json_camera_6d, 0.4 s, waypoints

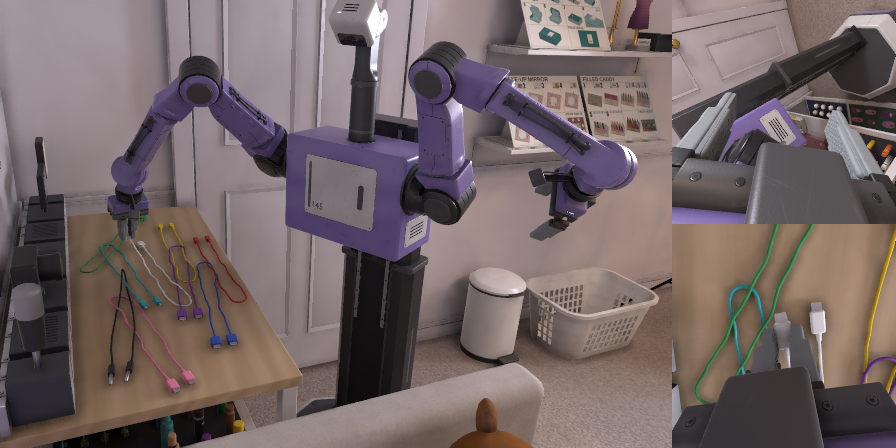R -582 26 1586, -25 78 57, 79 -18 59, 16. L 418 -24 1161, -21 36 91, -24 88 -41, 94. Base. Camera 675, 5 -93 -36
{"right": {"position": [-0.582, 0.026, 1.586], "rotation": [-0.562, -0.599, 0.571, 0.788, -0.177, 0.590], "gripper": 0.016}, "left": {"position": [0.418, -0.024, 1.161], "rotation": [0.946, 0.309, 0.100, -0.244, 0.879, -0.410], "gripper": 0.094}, "base": [0.000, 0.000, 0.000]}

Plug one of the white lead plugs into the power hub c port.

{"right": {"position": [-0.586, 0.033, 1.502], "rotation": [-0.857, -0.475, 0.198, 0.373, -0.308, 0.875], "gripper": 0.000}, "left": {"position": [0.419, -0.024, 1.161], "rotation": [0.946, 0.309, 0.101, -0.244, 0.879, -0.410], "gripper": 0.094}, "base": [0.000, 0.000, 0.000]}
